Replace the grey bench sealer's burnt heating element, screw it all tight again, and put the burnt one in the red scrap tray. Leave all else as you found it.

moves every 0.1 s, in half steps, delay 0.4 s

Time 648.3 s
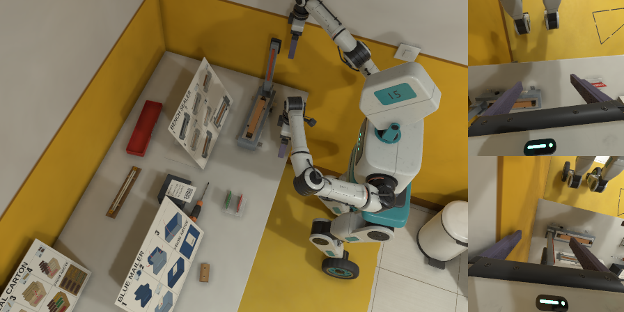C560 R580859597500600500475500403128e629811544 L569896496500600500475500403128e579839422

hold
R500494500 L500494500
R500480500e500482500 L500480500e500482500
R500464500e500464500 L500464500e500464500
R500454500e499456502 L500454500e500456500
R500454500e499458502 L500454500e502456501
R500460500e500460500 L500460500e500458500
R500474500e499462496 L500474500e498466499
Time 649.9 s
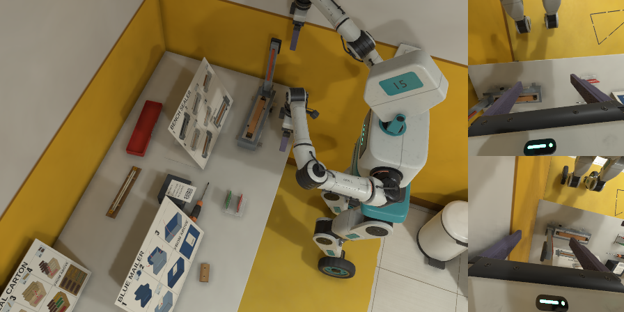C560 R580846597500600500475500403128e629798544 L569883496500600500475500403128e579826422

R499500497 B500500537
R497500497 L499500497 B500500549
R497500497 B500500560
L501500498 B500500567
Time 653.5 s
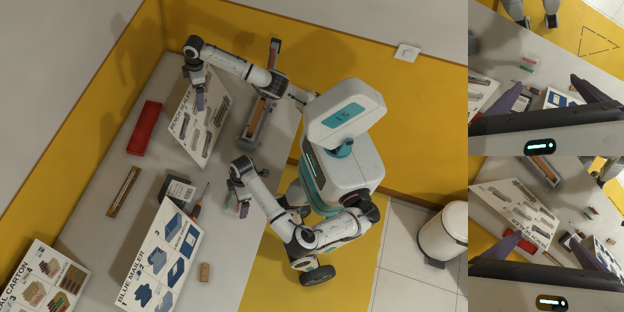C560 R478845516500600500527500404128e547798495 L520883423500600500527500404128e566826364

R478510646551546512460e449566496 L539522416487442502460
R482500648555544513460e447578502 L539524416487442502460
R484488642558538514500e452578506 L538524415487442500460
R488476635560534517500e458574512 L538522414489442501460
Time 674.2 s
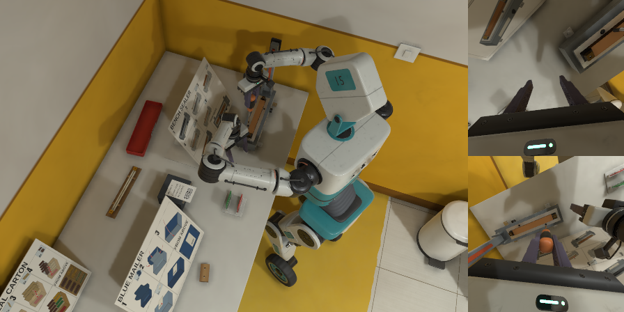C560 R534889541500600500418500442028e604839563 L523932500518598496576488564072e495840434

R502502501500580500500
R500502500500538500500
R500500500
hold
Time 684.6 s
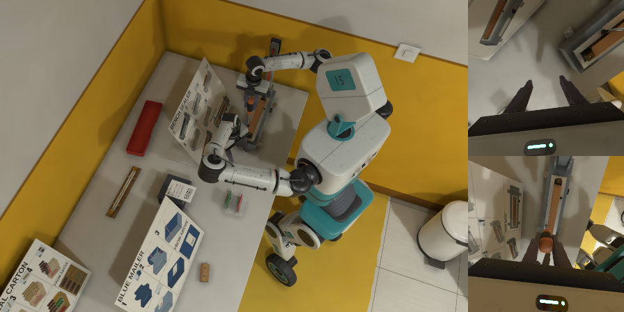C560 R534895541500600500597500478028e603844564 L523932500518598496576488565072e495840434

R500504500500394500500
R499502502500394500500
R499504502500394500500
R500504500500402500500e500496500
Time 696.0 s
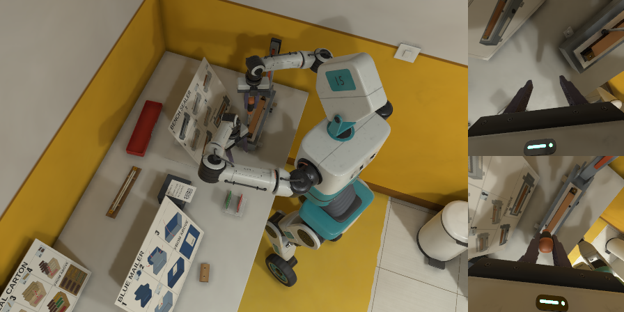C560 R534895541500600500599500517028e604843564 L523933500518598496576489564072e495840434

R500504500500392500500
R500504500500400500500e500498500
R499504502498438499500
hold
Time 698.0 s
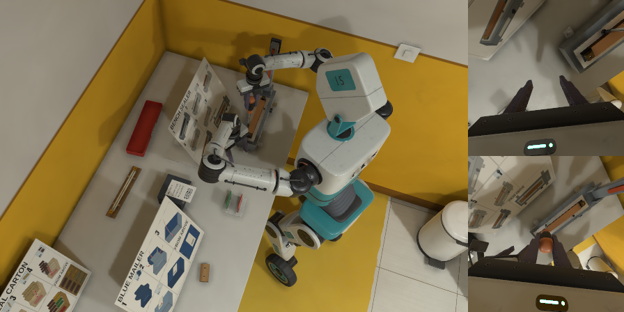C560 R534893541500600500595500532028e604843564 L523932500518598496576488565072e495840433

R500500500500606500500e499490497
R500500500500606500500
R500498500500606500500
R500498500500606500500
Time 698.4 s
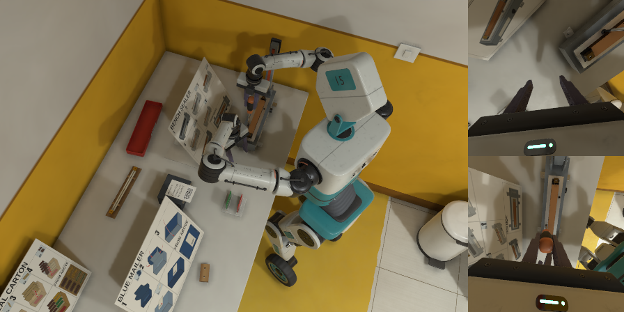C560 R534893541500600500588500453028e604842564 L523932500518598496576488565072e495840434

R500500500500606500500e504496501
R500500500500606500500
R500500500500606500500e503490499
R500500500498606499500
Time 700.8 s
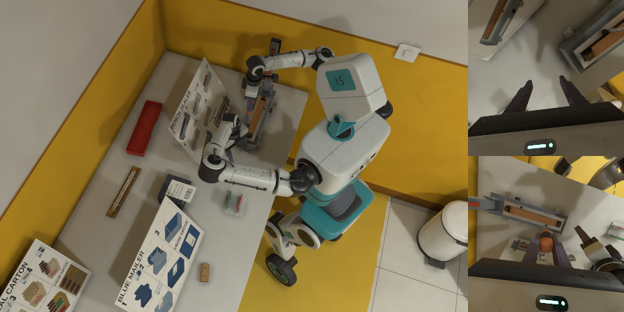C560 R534895541500600500492500400028e604841564 L523932500518598496576488565072e495840434

R498504499500394500500
R498504499500392500500e500504500
R500504500500392500500
R500504500500392500500
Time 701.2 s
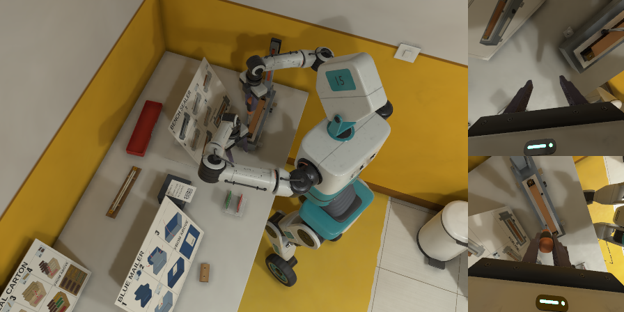C560 R534895541500600500567500426028e604842564 L523932500518598496576488564072e495840434

R500504500500392500500
R500504500500392500500e498498499
R500504500500392500500
R499504502500394500500
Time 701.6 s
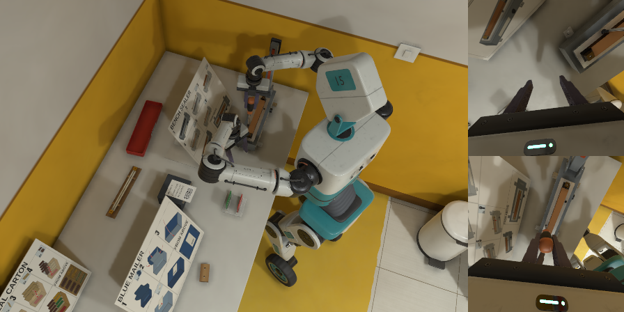C560 R534894541500600500600500497028e604843564 L523932500518598496576488565072e495840434

R499504502500394500500
R499504502500392500500
R500504500500400500500e498498499
R500504500500438500500
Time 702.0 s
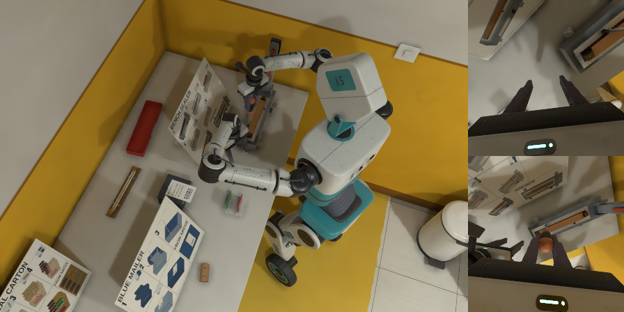C560 R534894541500600500571500570028e604843564 L523932500518598496576488564072e495840433

R500504500500478500500
hold
hold
R500496500
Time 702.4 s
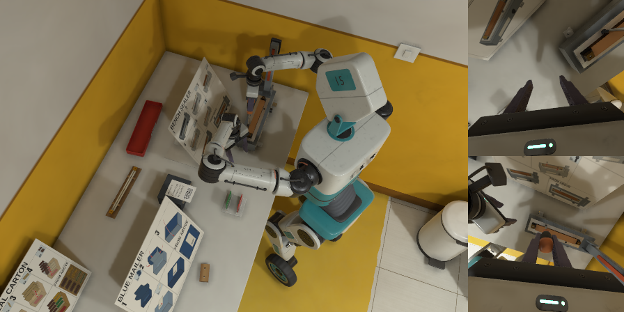C560 R534894541500600500505500600028e604844564 L523932500518598496576488564072e495840433

R500490500500506500500
R497490501500544500500
R498496499500584500500
R500500500500602500500
R500500500500606500500e502494501
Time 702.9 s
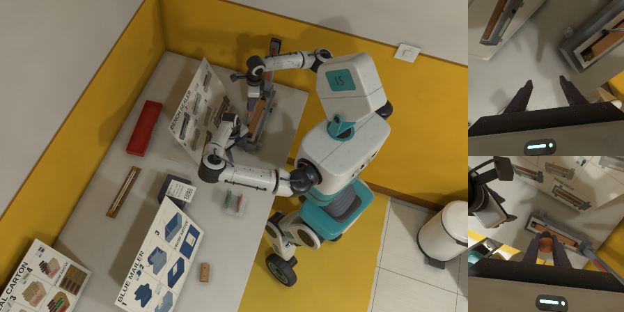C560 R534894541500600500502500600028e604844564 L523932500518598496576488565072e495840433

R500498500500606500500
R500498500500606500500
R500500500500606500500
R500500500500606500500e506494502
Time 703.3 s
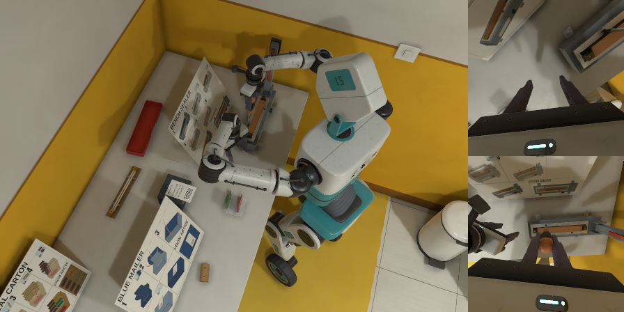C560 R534893541500600500560500580028e603844564 L523932500518598496576488565072e495840433

R500500500500606500500
R500500500500606500500
R500500500500606500500e504496501
R502500501500606500500
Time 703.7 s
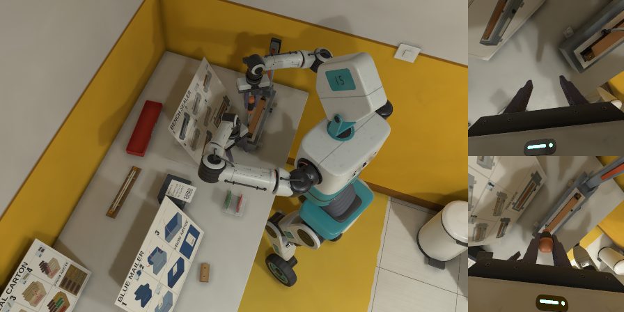C560 R534893541500600500599500512028e603843564 L523932500518598496576488565072e495840434

R502498501500608500500
R500500500500608500500e501490498
R500500500500606500500
R500498500500606500500
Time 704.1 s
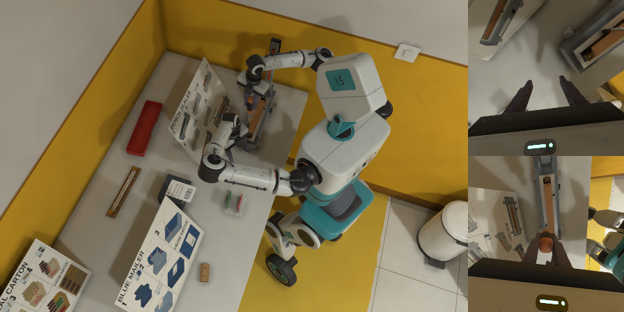C560 R534893541500600500577500437028e604842564 L523932500518598496576488564072e495840434

R500500500498606499500
R500500500498606499500e504494501
R500500500500606500500
R500498500500606500500
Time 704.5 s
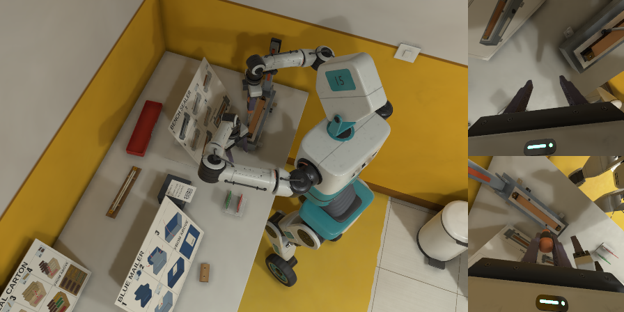C560 R534893541500600501507501400028e604840564 L523932500518598496576488565072e495840434

R501500498500606500500e503490499
R500500500500606500500
R500498500500606500500
R500500500500598500500
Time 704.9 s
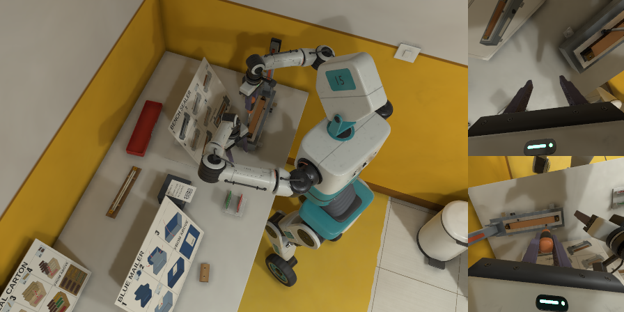C560 R534893541500600500433500426028e604839564 L523932500518598496576488565072e495840434

R500506500500562500500
R500512500499514502500
R500510500500456500500e503504503
R500504500500412500500
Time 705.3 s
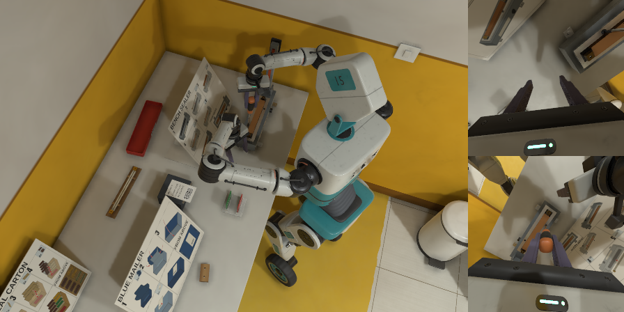C560 R534893541500600500400500496028e605838564 L523932500518598496576488564072e495840434

R500504500500392500500
R500502500500396500500e498502499
R500504500500434500500
hold
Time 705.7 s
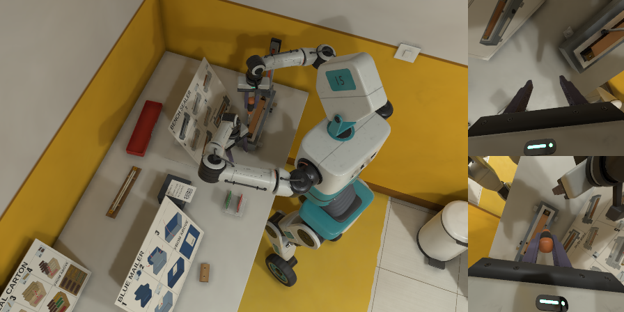C560 R534894541500600500400500500028e605838564 L523932500518598496576488564072e495840433

hold
hold
R500504500500456500500
R500504500500412500500
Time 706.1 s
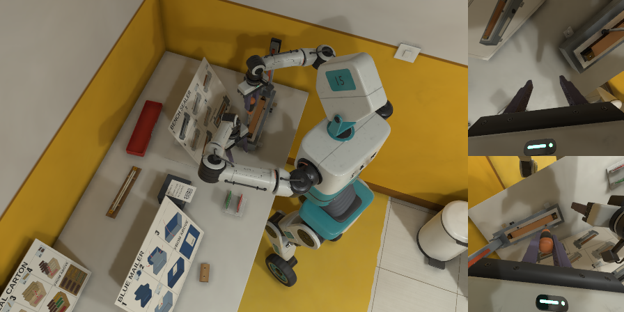C560 R534894541500600500422500438028e605839564 L523932500518598496576488565072e495840434

R500504500500398500500
R498504499500398500500
R498504499500396500500e500502500
R500502500500396500500
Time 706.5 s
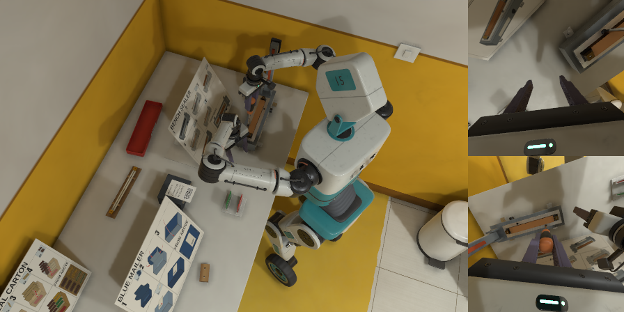C560 R534894541500600500439500421028e605839564 L523932500518598496576488564072e495840433

R500502500500396500500
R500502500500396500500
R500502500500396500500
R500502500500398500500e500500500
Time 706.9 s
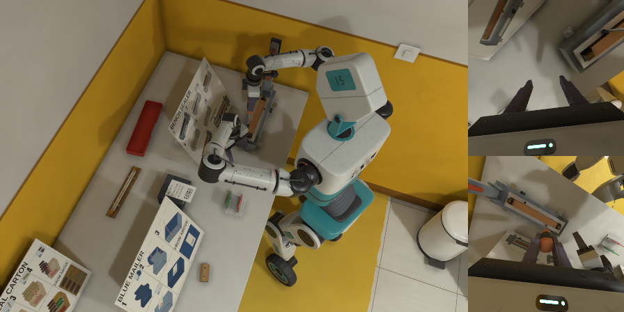C560 R534894541500600500512500401028e604841564 L523932500518598496576488564072e495840434

R500502500500398500500
R500502500500404500500
R498502499500442500500
R498502499500480500500
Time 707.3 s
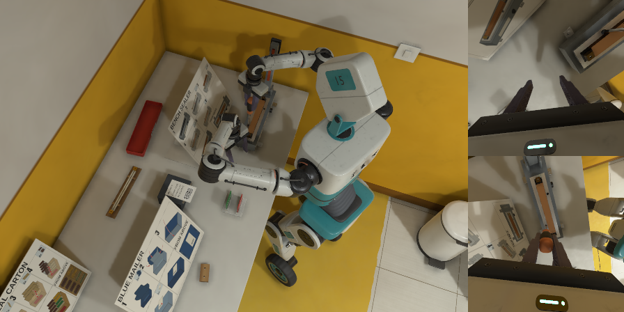C560 R534894541500600500572500431028e604843564 L523932500518598496576488565072e495840434

hold
hold
R500492500
R500482500
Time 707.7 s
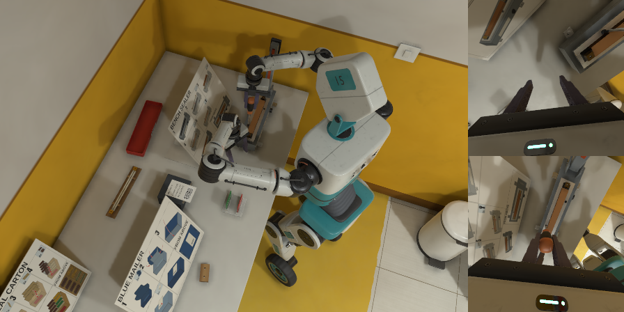C560 R534894541500600500599500489028e604843564 L523932500518598496576488564072e495840434

R499474502
R501476503500508500500
R509486511500546500500e512488508
R517494520500588500500e520490517
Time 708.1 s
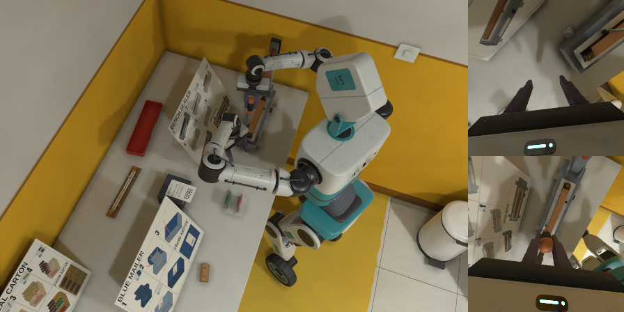C560 R534893541500600500599500489028e604843564 L523932500518598496576488565072e495840434

R519498525500606500500e525496521
R519500525500608500500e521498519
R519500525500608500500e522494517
R521500526500610500500e524494518
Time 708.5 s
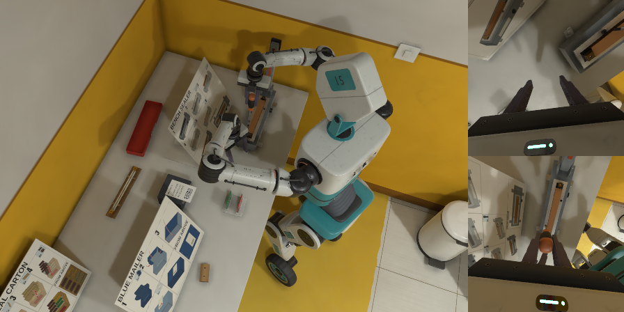C560 R535890542500600500597500475028e604840564 L523932500518598496576488564072e495840434

R521500526500610500500e522496517
R521498526498608499500e522492516
R521500526498608499500
R519500525500610500500
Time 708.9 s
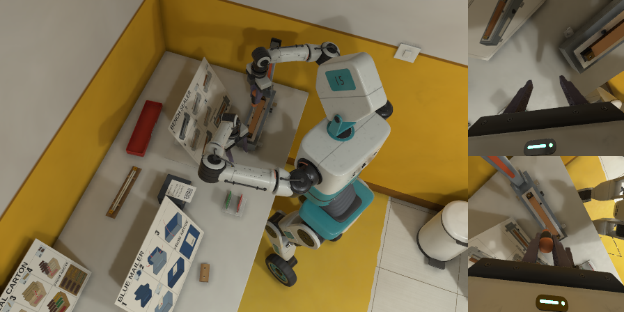C560 R540890548499600500538501408028e610839569 L523933500518598496576488565072e495840433

R519498525500610500500
R519498525498608499500e523492514
R519500525498608499500e524488512
R519500525500610500500
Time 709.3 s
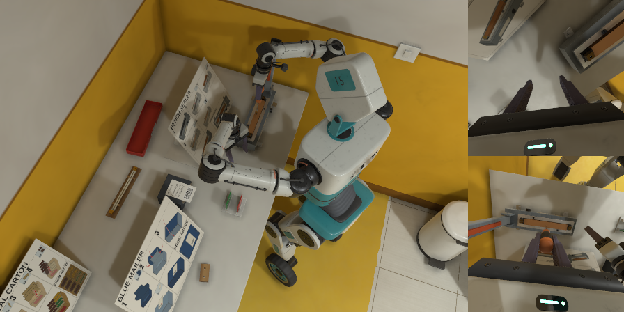C560 R544890554500600500458500409028e615838572 L523932500518598496576488565072e495840433

R521500526500610500500
R522500524500608500500
R521500526500608500500e524488510
R518498523500602500500e521486507
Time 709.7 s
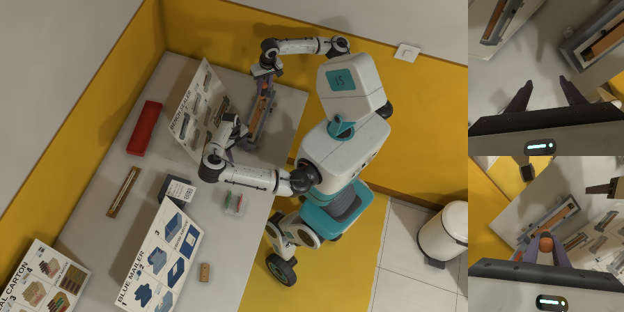C560 R549890559500600500405500470028e620836575 L523932500518598496576488565072e495840433

R510498514500564500500
hold
hold
R500500500500500500500
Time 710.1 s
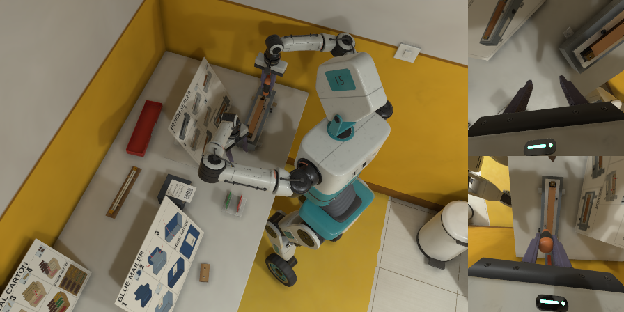C560 R553889565500600500413500550028e626835578 L523932500518598496576488564072e495840433

hold
hold
R500510500
R501520498
R501520498
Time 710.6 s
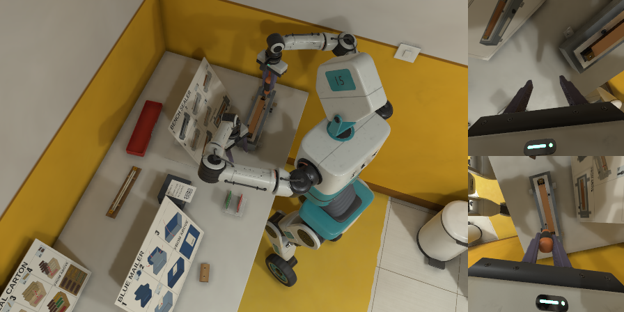C560 R554890566500600500424500565028e627834579 L523932500518598496576488565072e495840433

R500514500
R500508500
hold
hold
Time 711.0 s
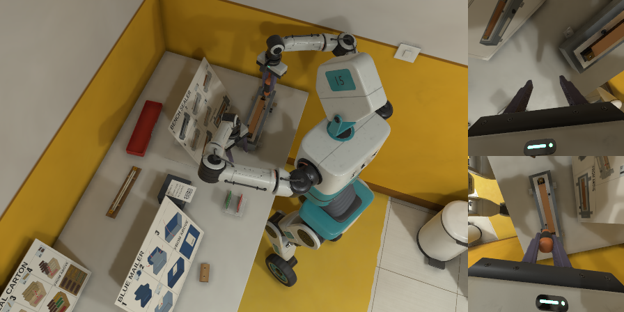C560 R554892566500600500424500565028e627836579 L523932500518598496576488565072e495840433

hold
R498500499
R498502499
R500508500
R500510500500492500500
R500508500500454500500
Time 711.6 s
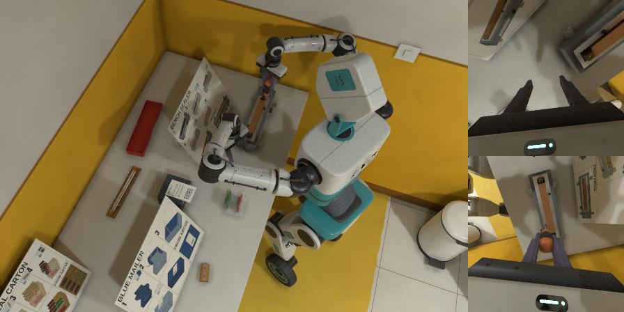C560 R554894566500600500424500565028e628837579 L523932500518598496576488564072e495840433

R498506499500420500500
R500504500500440500500e502500501
R499504502500478500500
hold
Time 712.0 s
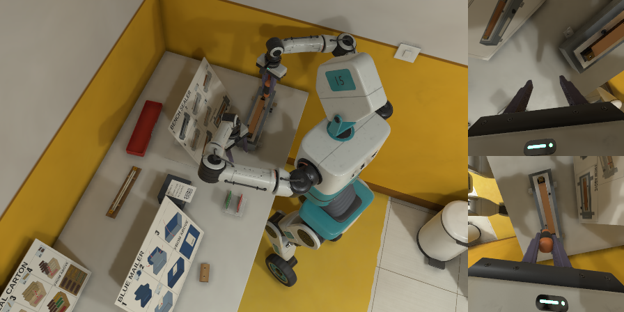C560 R554895566500600500422500563028e627837579 L523932500518598496576488564072e495840433

hold
R500502500500454500500
R500502500500410500500
R500502500500396500500
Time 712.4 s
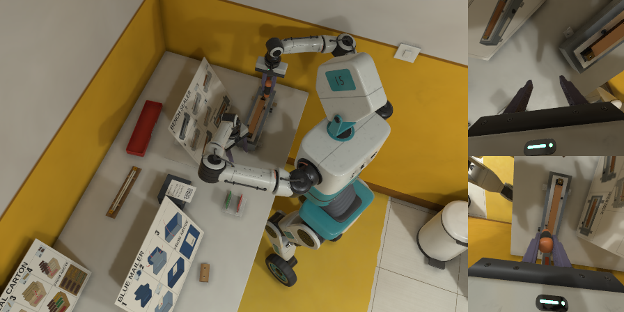C560 R554895566500600500404500529028e627838580 L523932500518598496576488564072e495840433

R500502500500394500500
R500502500500394500500e497506501
R500502500500394500500
R500502500500394500500
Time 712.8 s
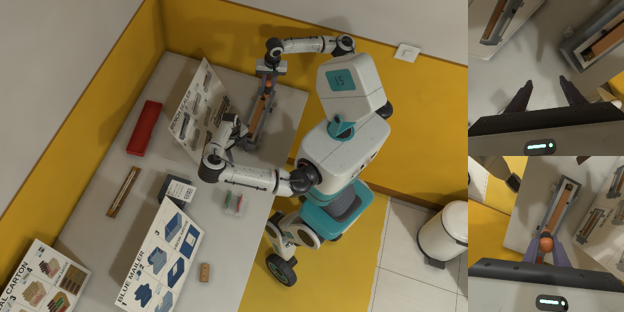C560 R554895566500600500400500496028e627839580 L523932500518598496576488565072e495840433

R500502500500394500500e502504501
R499502502500394500500
R499502502500394500500
R500502500500394500500
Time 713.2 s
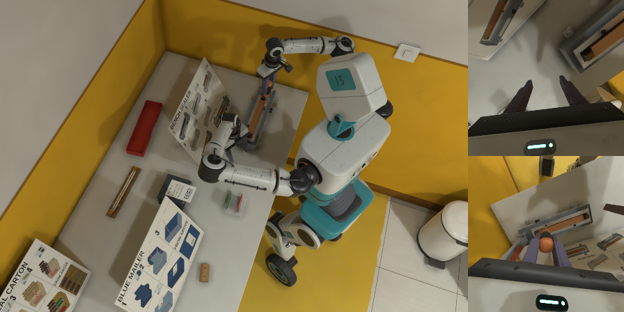C560 R554895566500600500433500425028e627841580 L523932500518598496576488565072e495840434

R500502500502394501500e502502501
R500502500500394500500
R500502500500396500500
R500502500500396500500
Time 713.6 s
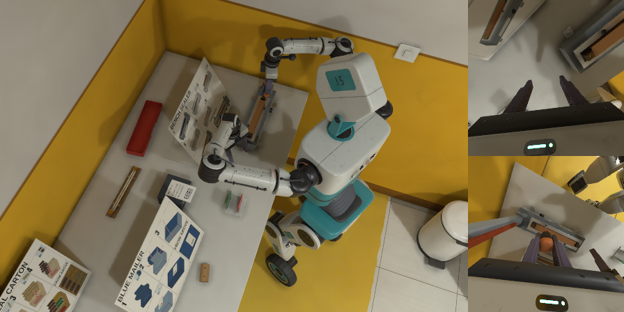C560 R554895566500600500508500400028e626842580 L523932500518598496576488564072e495840433

R500502500500394500500e500502500
R500502500500394500500
R500502500500394500500
R500502500500394500500
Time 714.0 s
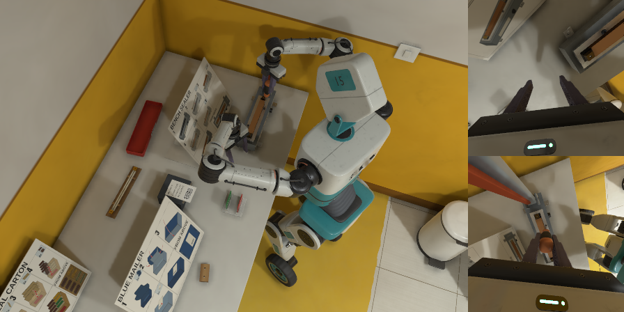C560 R554895566500600500577500436028e626844580 L523932500518598496576488565072e495840433

R500502500500394500500e502500501
R500502500500394500500
R500502500500394500500
R500502500500396500500
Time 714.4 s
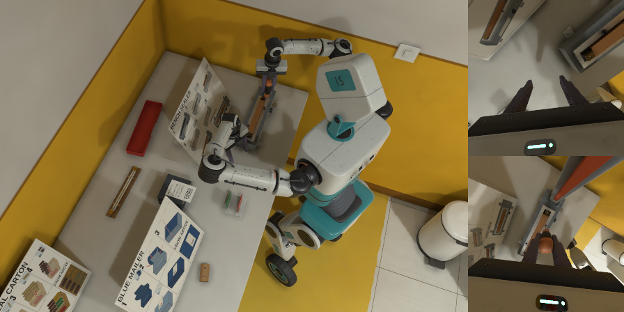C560 R554895566500600500599500511028e626845580 L523932500518598496576488564072e495840433

R500502500500402500500
R500504500500438500500e502498501
hold
hold
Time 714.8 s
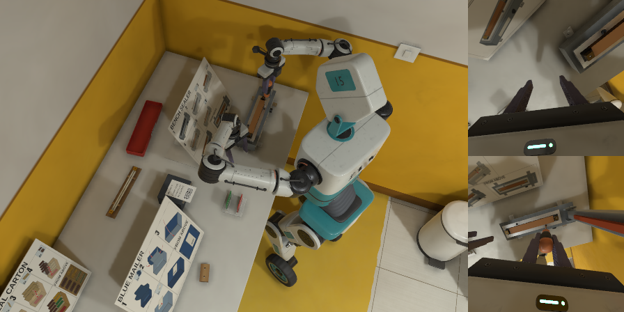C560 R554895566500600500561500579028e625846580 L523932500518598496576488565072e495840433

hold
R499496502
R499490502500508500500
R500490500500544500500e504482499
